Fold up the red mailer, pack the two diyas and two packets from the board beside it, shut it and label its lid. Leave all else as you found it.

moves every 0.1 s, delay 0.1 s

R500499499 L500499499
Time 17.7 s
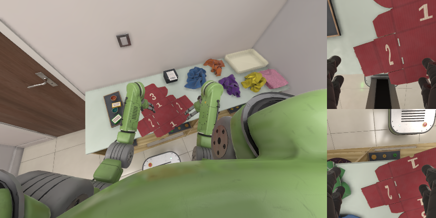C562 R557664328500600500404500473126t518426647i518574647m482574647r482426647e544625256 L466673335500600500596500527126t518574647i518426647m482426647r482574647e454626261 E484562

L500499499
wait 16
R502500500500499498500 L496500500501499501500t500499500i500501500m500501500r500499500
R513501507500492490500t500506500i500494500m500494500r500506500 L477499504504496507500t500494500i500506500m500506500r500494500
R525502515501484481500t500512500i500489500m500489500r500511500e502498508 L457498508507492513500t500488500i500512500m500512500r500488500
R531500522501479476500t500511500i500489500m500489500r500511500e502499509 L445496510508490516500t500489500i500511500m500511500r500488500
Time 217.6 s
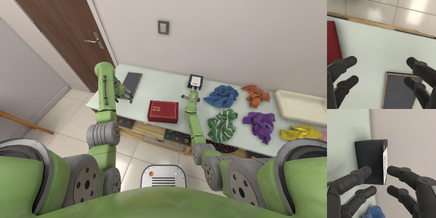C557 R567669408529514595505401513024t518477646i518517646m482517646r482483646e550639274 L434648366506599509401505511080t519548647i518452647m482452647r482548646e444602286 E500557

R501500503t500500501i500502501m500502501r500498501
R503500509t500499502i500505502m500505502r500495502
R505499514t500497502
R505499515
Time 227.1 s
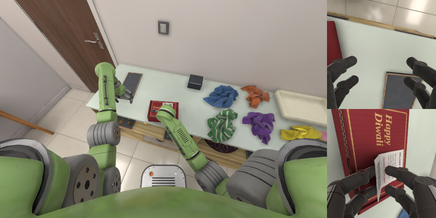C557 R508660349505583555509445583012t518485646i518513646m482513646r482486646e546622251 L434649366506599509401505511080t519548647i518452647m482452647r482548646e444603286 E500557

R501502506476500503500t501492500i500506500m500506500r500491500
R501503505476500503500t501489500i500509500m500508500r500488500
R500503504476500503500t500492500r500491500
R500504503476500502500t500495500
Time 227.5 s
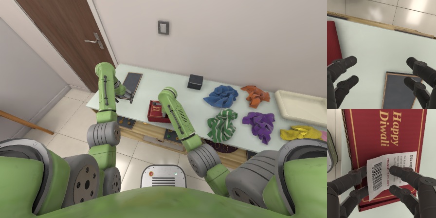C557 R508662351502597524510476597033t519472646i518522646m482522646r482473646e539615267 L434649366506599509401505511080t519548647i518452647m482452647r482548646e444603286 E500557

R501505503476500502500t500503500i500494499m500494499r500504500
R501506503477501502500t500514497i500481495m500482495r500519496
R501506502479501503500t500522494i500471489m500471489r500532490
R501503499487500502500t500516496i500480492m500480492r500523493
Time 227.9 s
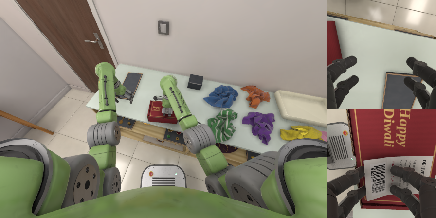C557 R508664352499599490510510599030t519473646i518519645m482518645r482474645e535604285 L434649366506599509401505511080t519548647i518452647m482452647r482548646e444603286 E500557

R501501496t500504500i500496499m500494498r500507499
R501505492501500500500t500496502i500505503m500502501r500497502
R501505492m500502502r500496502
R500503493502500500500t500497500i500506503m500503502r500496501
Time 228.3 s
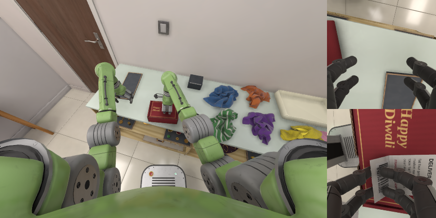C557 R508664351497598479510521597008t519482644i518505640m482509641r482485643e535601291 L434649365506599508401505511080t519548647i518452647m482452647r482548646e444603285 E500557

R500502494502500499500t500500499i500503502m500502502r500499500
R500502495502500500500t500499500i500503501m500502501r500499500
R500501495502500500500t500497500i500504501m500504501r500498500
R500501494502500500500t500490500i500511501m500512502r500491500
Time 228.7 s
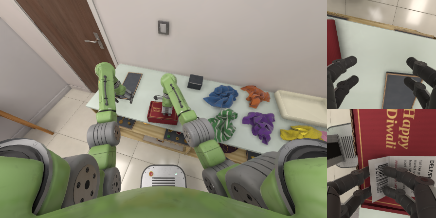C557 R508665350498598482510518598016t519479644i518511643m482510642r482481644e535602288 L434649366506599508401505511080t519548647i518452647m482452647r482548646e444603286 E500557

R500501494503500500500t500493501m500513503r500494501
R501499495t500489501i500513501m500514502r500489501
R501499495502500500500t500491501i500508501r500491501
R500500496502500500500t500485501i500513502m500516502r500484501
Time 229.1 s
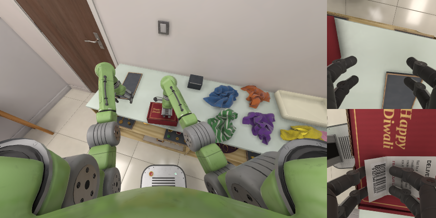C557 R508665348498599485510515598035t519471645i518522644m482521644r482474645e535604284 L434648366506599508401505511080t519548647i518452647m482452647r482548646e444603286 E500557

R500500496502500500500t499480501i500516502m500521502r500479501
R500500496t500488501i500521502m500527501r500474500
R501500497t500498500i500521501m500526500r500475498
R501495499t500505500i500518500m500523499r500493499
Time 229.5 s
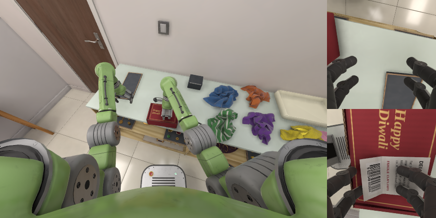C557 R507665347498599488510512599068t518451646i518535646m482535646r482457647e536604282 L434649366506599508401505511080t519548647i518452647m482452647r482548646e444603286 E500557

R501489502500500500500t500503500i500500501m500502501r500504501
R501487506502500500500t500507500i500489500m500488501r500514501
R502490508504500499500t500511500i500488500m500486501r500514501
R502495509506500499500t500511500i500490500m500488500r500512500
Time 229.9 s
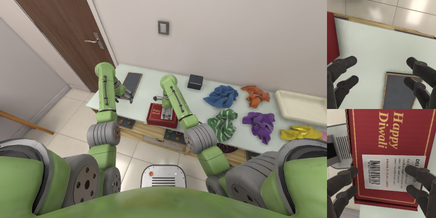C557 R507661348499599489510511599071t519456646i518543647m482548646r482452646e536603282 L434649366506599508401505511080t519548647i518452647m482452647r482548646e444603286 E500557

R502498510508500499500t500504500i500495500m500495500r500506500
R502500511508500500500t500503500i500496500m500495500r500505500
R502500511508500500500t500501500i500499500m500499500r500501500
R501500507t500506499i500492499m500492499r500508499
